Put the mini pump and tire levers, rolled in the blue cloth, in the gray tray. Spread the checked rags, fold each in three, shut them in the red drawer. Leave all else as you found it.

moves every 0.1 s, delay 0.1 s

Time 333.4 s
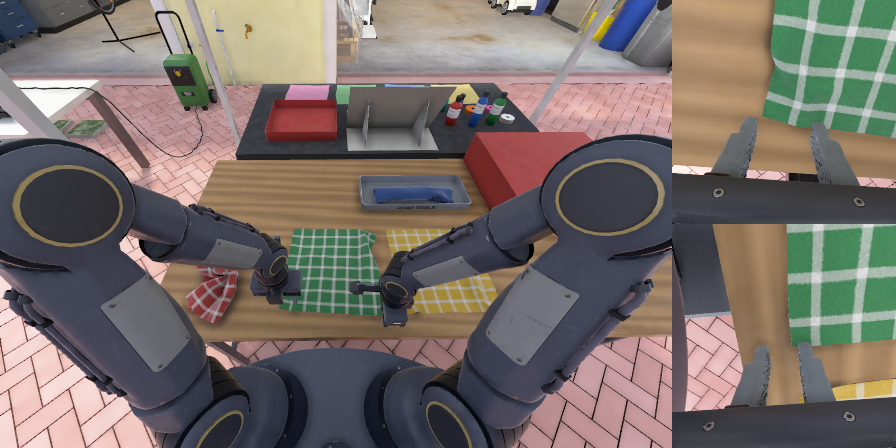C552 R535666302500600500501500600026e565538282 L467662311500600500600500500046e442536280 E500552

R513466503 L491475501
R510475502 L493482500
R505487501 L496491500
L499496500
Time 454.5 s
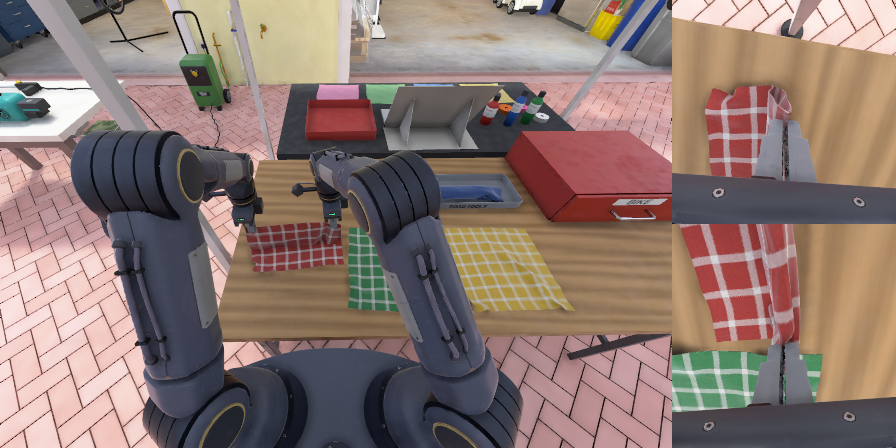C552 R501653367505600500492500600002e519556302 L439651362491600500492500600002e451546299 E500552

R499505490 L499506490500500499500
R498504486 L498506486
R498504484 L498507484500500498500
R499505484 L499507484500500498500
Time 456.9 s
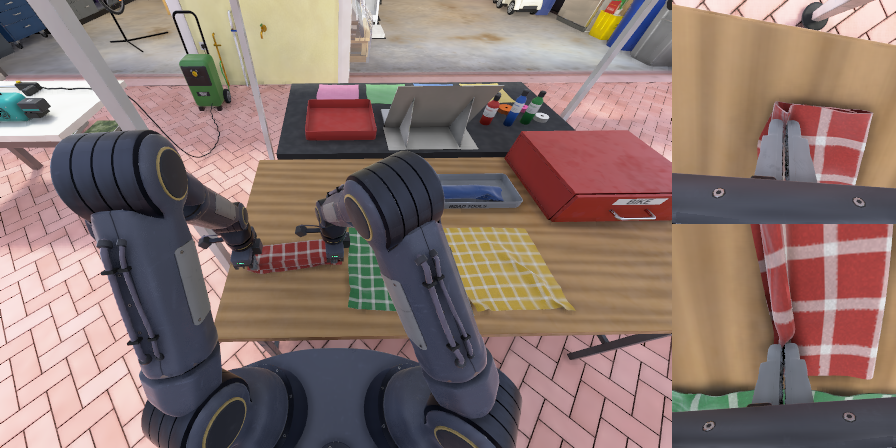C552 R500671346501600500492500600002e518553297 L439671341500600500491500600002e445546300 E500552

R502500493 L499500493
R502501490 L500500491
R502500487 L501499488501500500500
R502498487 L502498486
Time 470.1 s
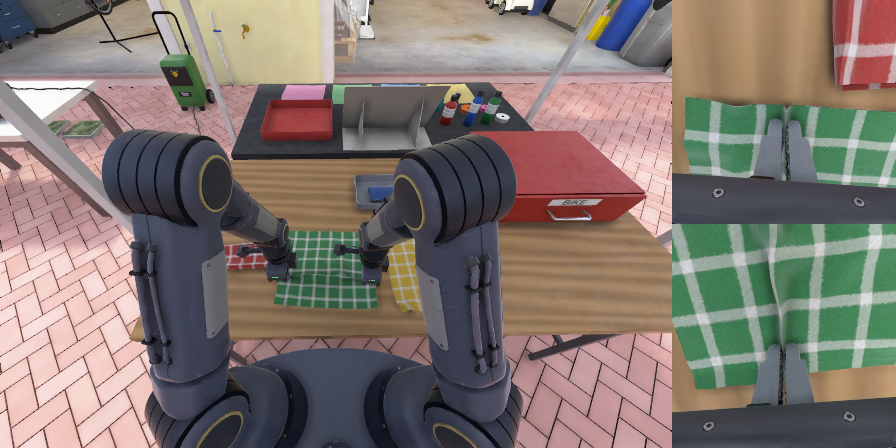C552 R525674330500600500506500600003e530545294 L464674333500600501506499600003e459545298 E500552

hold
hold
hold
hold
hold
R500502498
hold
hold
R500503498
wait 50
R501500499 L500500499
R501498499 L500498499499500500500
R501494499499499500500 L500493500
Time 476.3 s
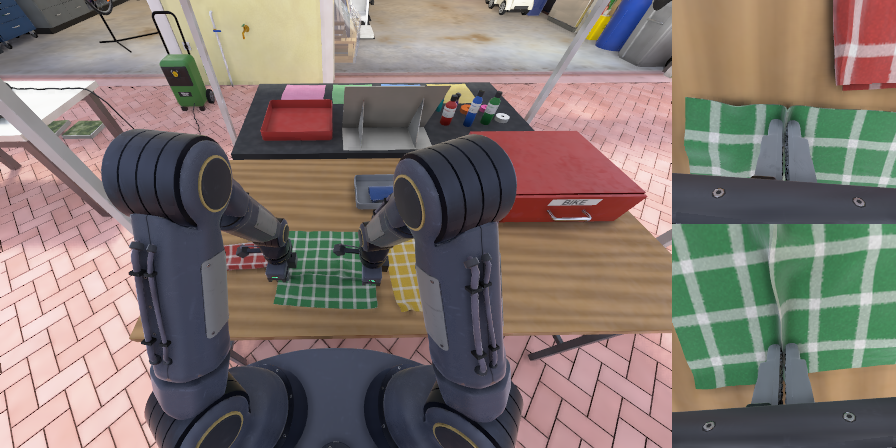C552 R525673330500600500506500600003e530545294 L464673333500600500506500600002e459545298 E500552

R501488499 L500488500
R501485500 L500485501
R500483501 L500483502
R500480502 L500480503500500501500
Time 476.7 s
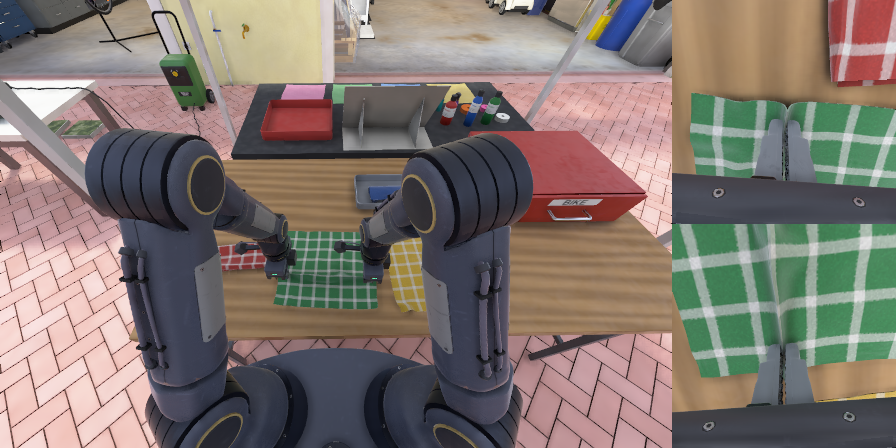C552 R526669330500600499505501600002e532543291 L464670333500600499506501600002e458543295 E500552

R500476503500500499500 L500477503
R501473504 L501473504500500501500
R500471504500500499500 L500471504500500501500
R500470504500500499500 L500470504500500502500
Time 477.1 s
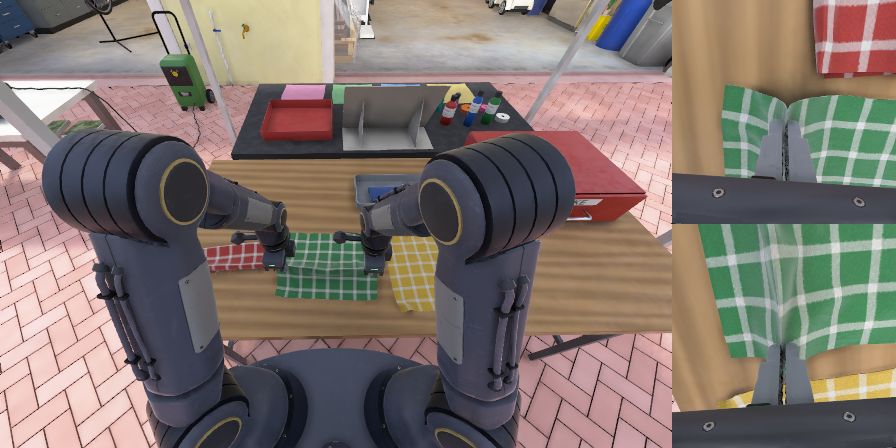C552 R526660331501600499505501600002e535539285 L464660335499600499506501600002e457539288 E500552

R500470503500500498500e503492483 L500470503
R501471502e504493483 L501471502
R500471500e506493484 L500471500500500501500
R500472498500500499500e509494485 L500472498
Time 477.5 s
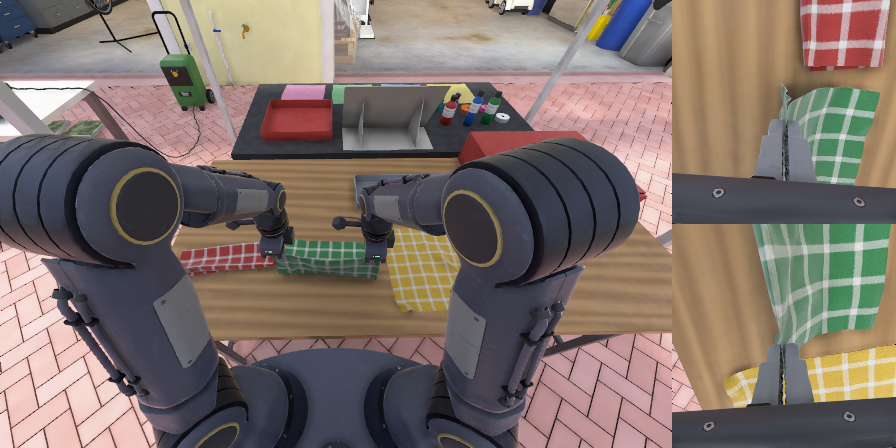C552 R526648333503600499505500600002e537536277 L464648337497600499506501600002e454536281 E500552

R500472497e510494485 L500472497500500501500
R500474496e510495485 L500473496500500501500
R500473495 L500472495
R500472494500500499500 L500472493500500501500
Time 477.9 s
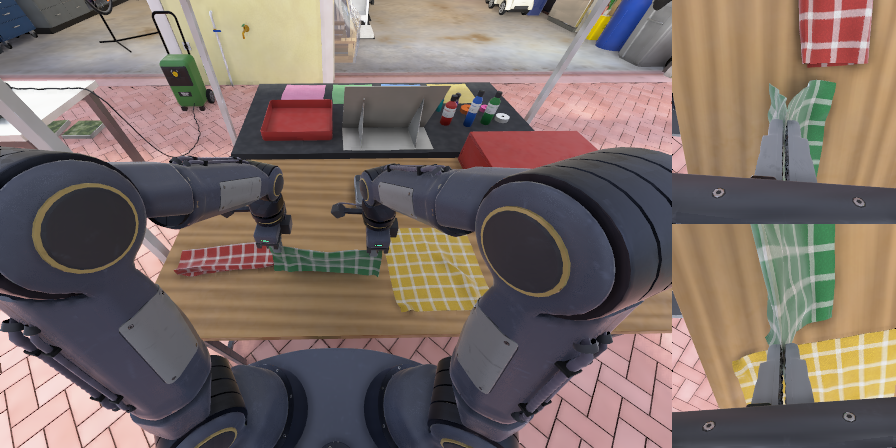C552 R526637332504600499505500600002e541533271 L464637336496600500506501600002e450533274 E500552

R500474493 L500474493
R500479493 L500479494
R500485495 L500485495
R500492497 L500492497
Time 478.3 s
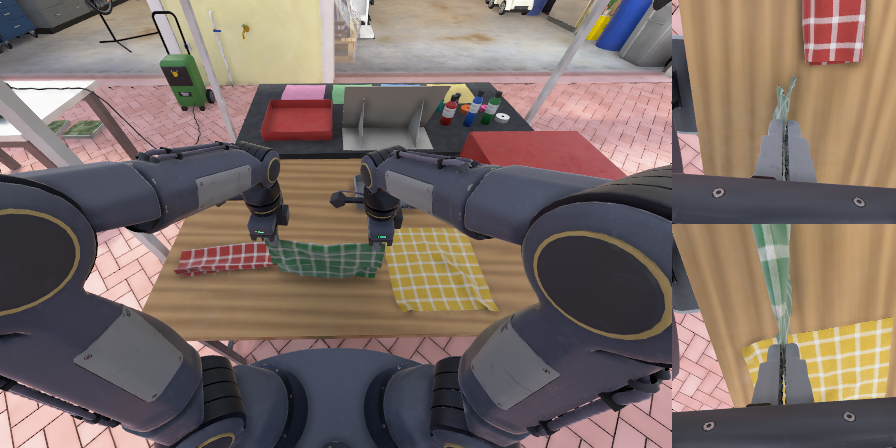C552 R526627330505600499505500600002e547532265 L464627334495600500506501600002e445532267 E500552

hold
hold
hold
hold
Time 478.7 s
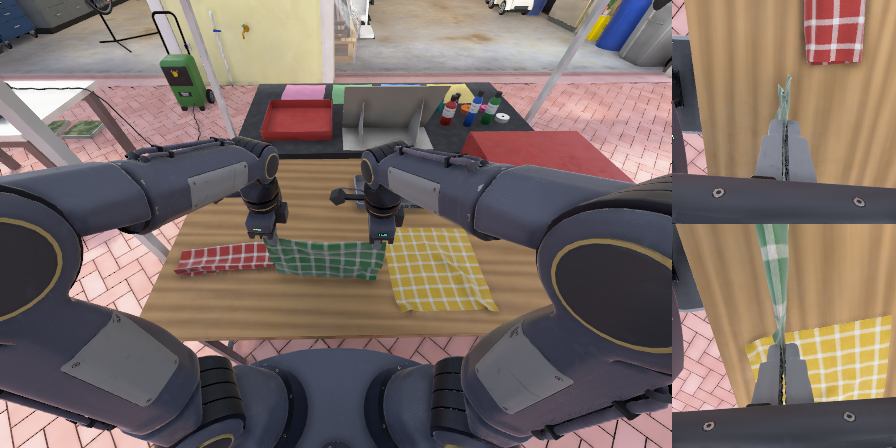C552 R526624329505600499505500600002e548532264 L464624333495600499506501600002e444532266 E500552

hold
hold
hold
hold
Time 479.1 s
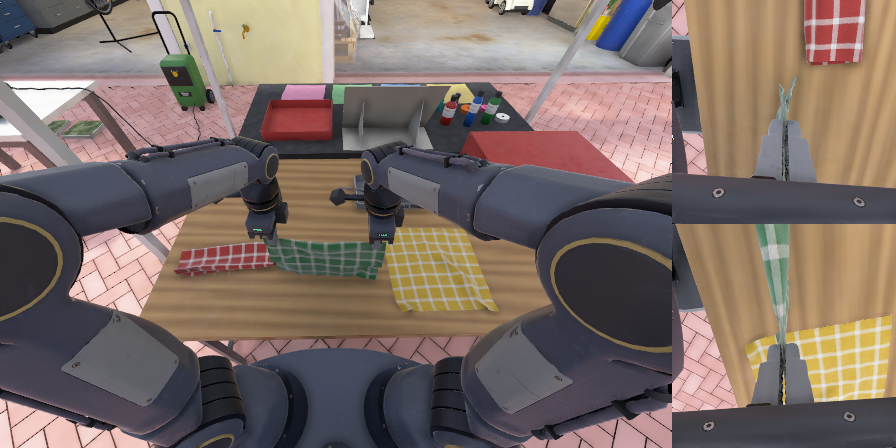C552 R526625329505600499505500600002e548532264 L464625333495600499506501600002e444532266 E500552

hold
hold
hold
hold
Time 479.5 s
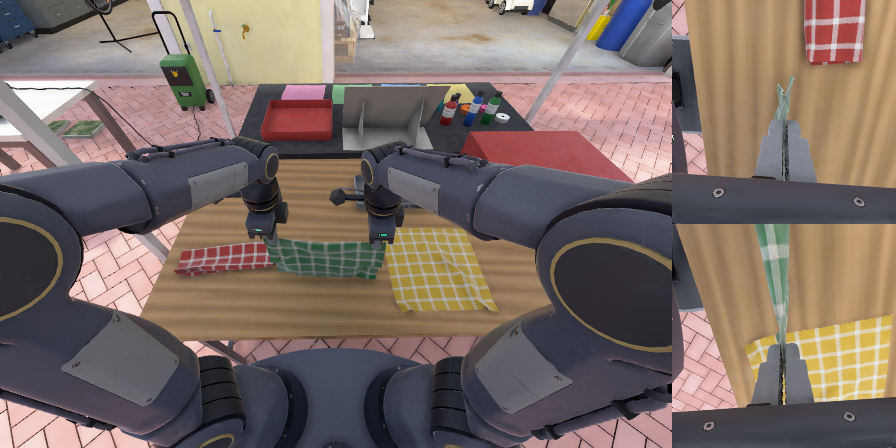C552 R526625329505600499505501600002e548532264 L464625333495600499506501600002e444532266 E500552

hold
hold
hold
hold
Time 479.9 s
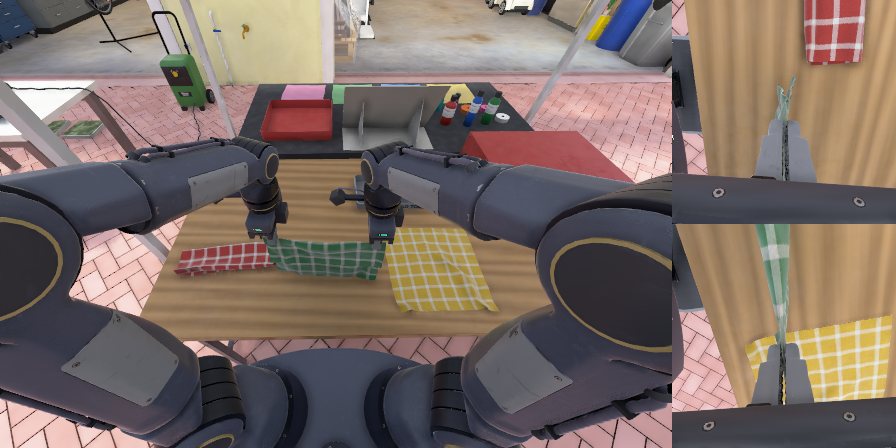C552 R526625329505600499505500600002e548532264 L464625333495600499506501600002e444532266 E500552

hold
hold
hold
hold
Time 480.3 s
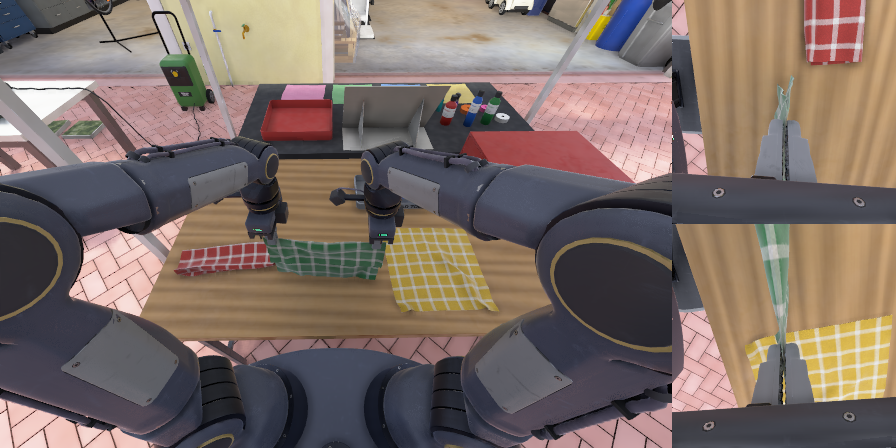C552 R526625329505600499505500600002e548532264 L464625333495600499506501600002e444532266 E500552

hold
R500503500 L501503500
R501507502 L502507502
R502511505501500499500 L502511504501500501500
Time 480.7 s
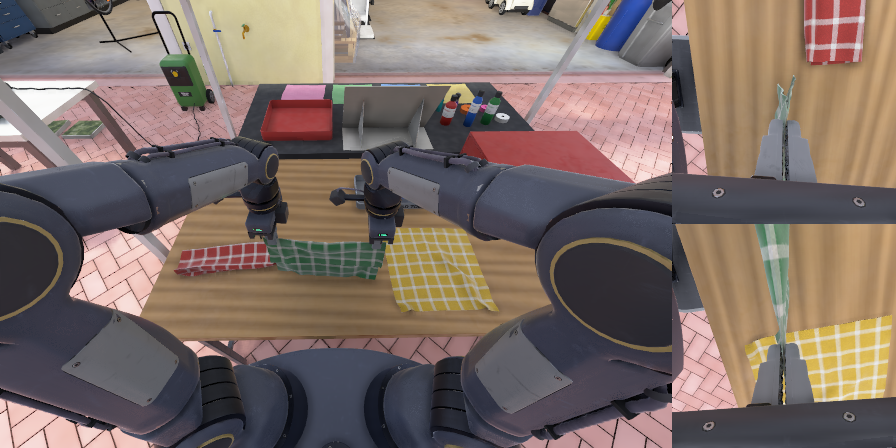C552 R526625330505600499505500600002e547532264 L464625333495600499506501600002e444532267 E500552

R502513507 L502513506
R502513509501500500500 L502513509
R502512511 L502512511
R502510514 L502510513
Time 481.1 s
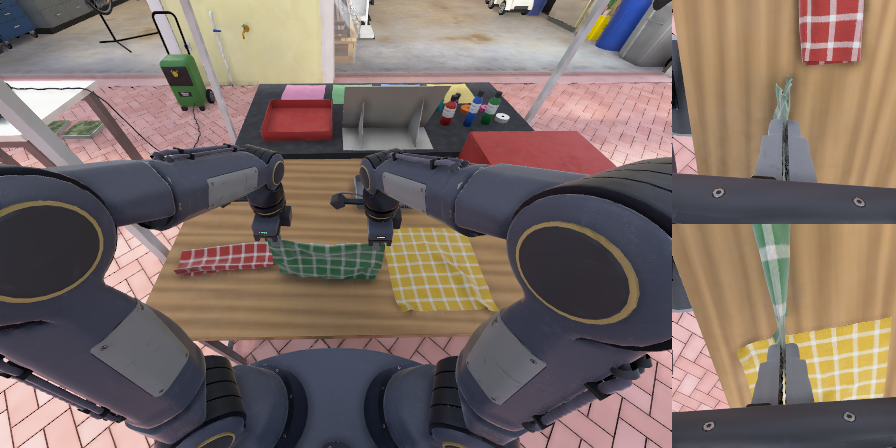C552 R526630333506600500505500600002e544533268 L465630336494600500506500600002e449533271 E500552

R501510514 L501510514
R501510514 L501510515
R501510513 L501510513
R501511513 L500511513
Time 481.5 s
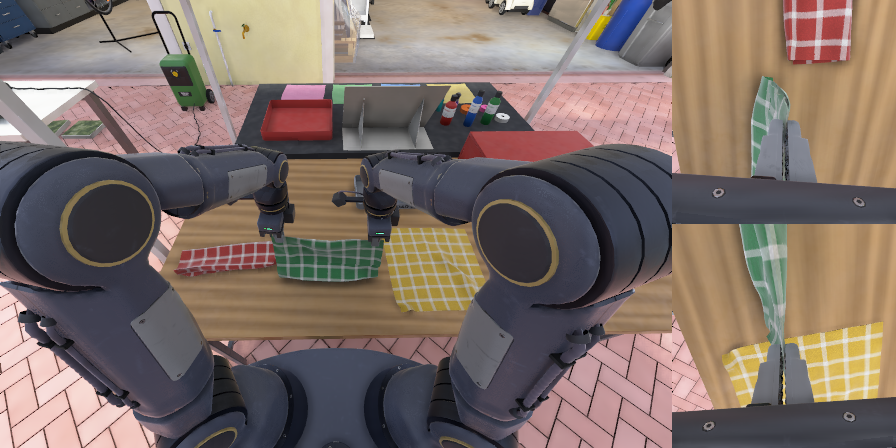C552 R527635338505600500505500600002e541534274 L465635342494600500506500600002e453534277 E500552

R500511513e488507515 L500511513
R501511513 L501511512
R501511512 L501511512
R501511512 L501511512
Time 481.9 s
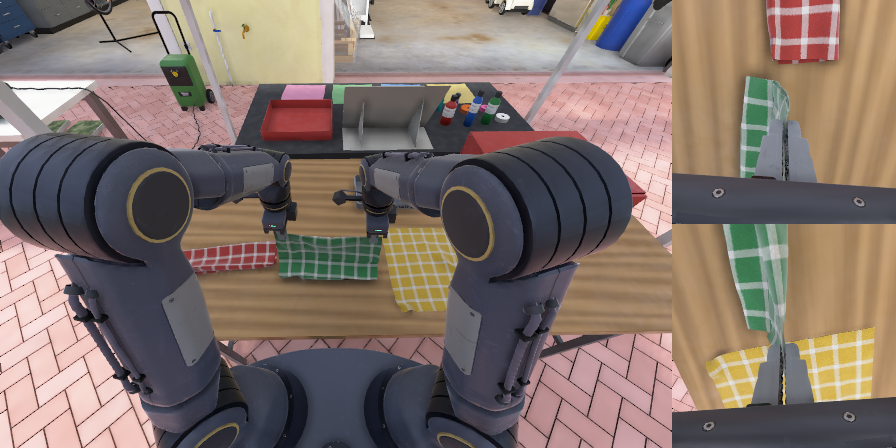C552 R527640344505600500505500600002e536537280 L466640347494600500506500600002e457537283 E500552

R500512512 L501511512
R500512512 L501511512
R501512512 L500512512
R501511512 L500512512
